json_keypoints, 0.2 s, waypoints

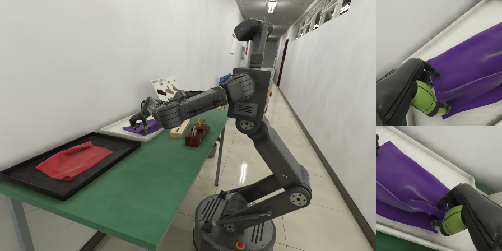R 573 -10 801, 8 14 -99, 100 3 8, 12, tips 15 28 124, 15 67 125, 6 43 73, -10 40 65, -21 39 59. L 590 199 803, 7 -15 -99, -100 5 -8, 42, tips 15 -8 124, 15 -87 126, 6 -43 74, -10 -40 66, -21 -39 59. Base. Camera -123 1083 1235, 39 -86 -33, -90 -43 6
{"right": {"points": [563.4, -27.2, 919.9, 557.1, -11.0, 800.1, 588.6, -9.9, 802.8], "thumb": [15.0, 28.1, 123.8], "index": [15.1, 66.5, 125.4], "middle": [6.3, 42.9, 72.9], "ring": [-9.7, 40.3, 65.3], "little": [-21.2, 38.9, 59.0]}, "left": {"points": [581.2, 217.0, 921.3, 559.0, 200.7, 800.3, 621.2, 197.6, 805.5], "thumb": [15.2, -7.6, 123.8], "index": [15.0, -86.8, 125.7], "middle": [6.3, -43.3, 73.8], "ring": [-10.0, -40.1, 65.9], "little": [-21.4, -38.8, 59.5]}, "base": [0.0, 0.0, 0.000]}

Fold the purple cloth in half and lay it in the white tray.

{"right": {"points": [564.1, -27.3, 942.7, 554.4, -10.9, 822.7, 591.8, -9.7, 825.7], "thumb": [14.7, 20.9, 124.2], "index": [15.1, 71.7, 125.4], "middle": [6.2, 43.1, 73.2], "ring": [-9.5, 40.5, 64.2], "little": [-20.6, 38.9, 58.1]}, "left": {"points": [581.9, 217.0, 944.1, 560.5, 200.7, 823.0, 622.6, 197.5, 828.6], "thumb": [14.7, -7.4, 124.8], "index": [15.1, -86.3, 125.6], "middle": [6.3, -43.3, 73.9], "ring": [-10.0, -40.2, 65.7], "little": [-20.6, -38.8, 58.4]}, "base": [-0.3, -0.2, 0.000]}
